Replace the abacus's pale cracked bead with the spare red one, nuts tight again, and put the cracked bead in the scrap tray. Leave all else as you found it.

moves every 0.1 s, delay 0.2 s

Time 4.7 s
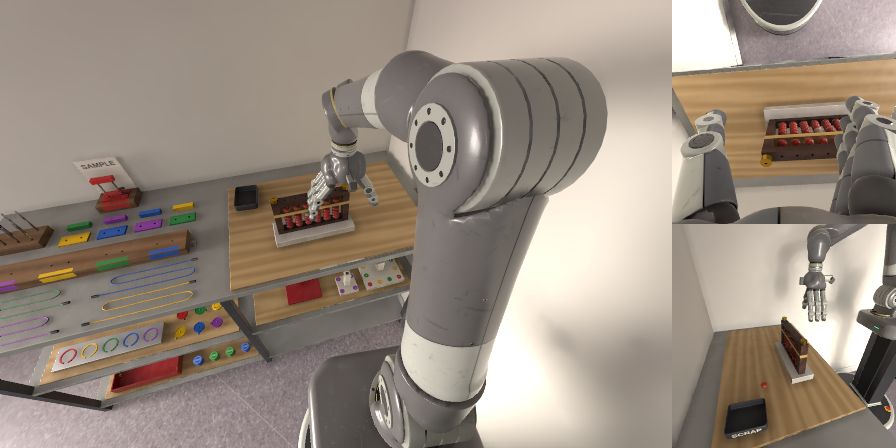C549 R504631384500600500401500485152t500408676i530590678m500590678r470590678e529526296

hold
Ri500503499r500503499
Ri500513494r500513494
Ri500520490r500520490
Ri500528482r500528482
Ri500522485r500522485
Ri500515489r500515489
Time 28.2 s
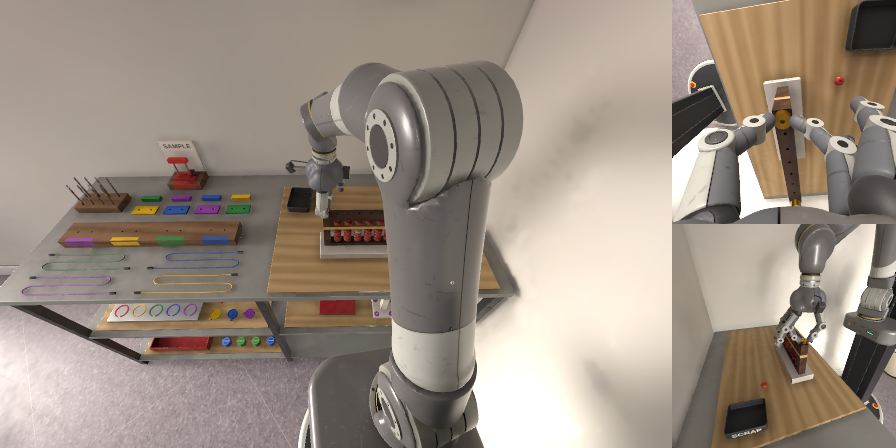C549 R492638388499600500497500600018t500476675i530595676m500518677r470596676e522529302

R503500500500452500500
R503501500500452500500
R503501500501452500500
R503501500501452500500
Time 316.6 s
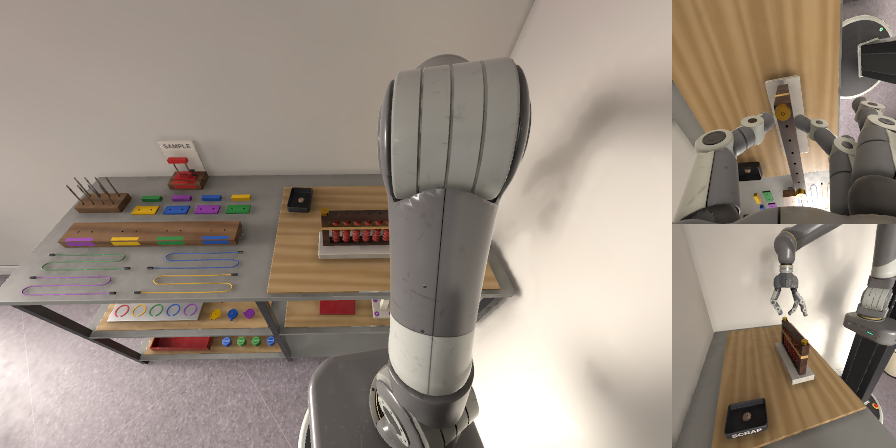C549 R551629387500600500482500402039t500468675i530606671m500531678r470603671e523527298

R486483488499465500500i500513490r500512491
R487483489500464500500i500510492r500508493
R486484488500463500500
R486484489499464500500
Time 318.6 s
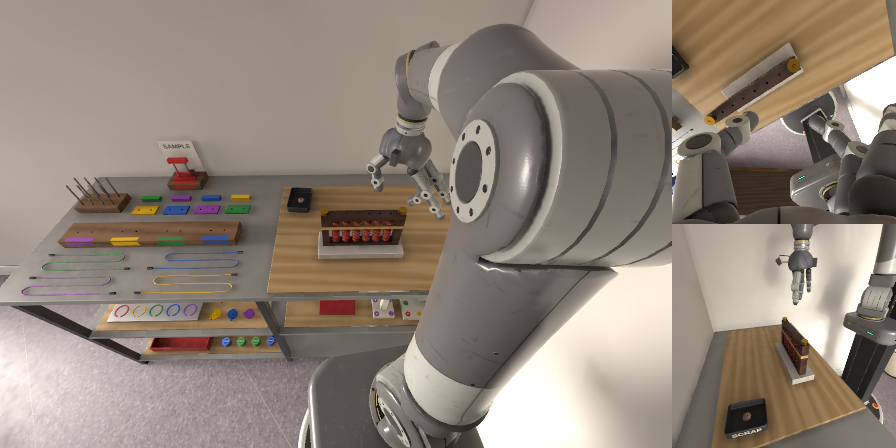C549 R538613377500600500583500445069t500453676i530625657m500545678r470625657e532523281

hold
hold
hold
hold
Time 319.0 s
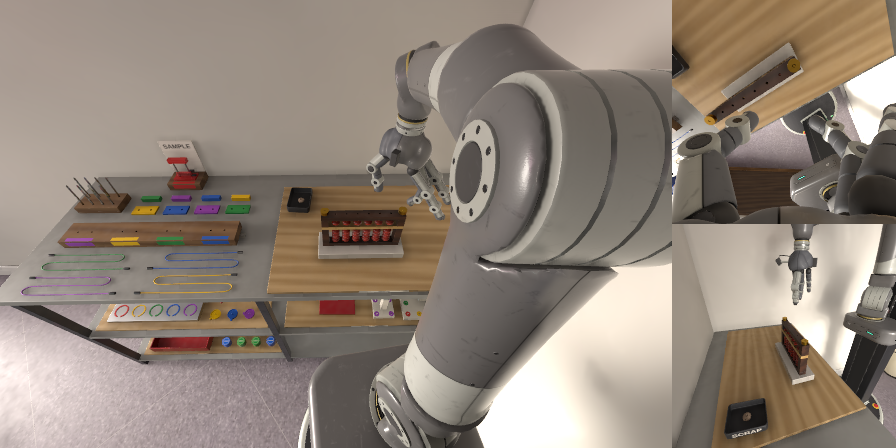C549 R538613377500600500583500444069t500453676i530625657m500545678r470625657e532523281

done
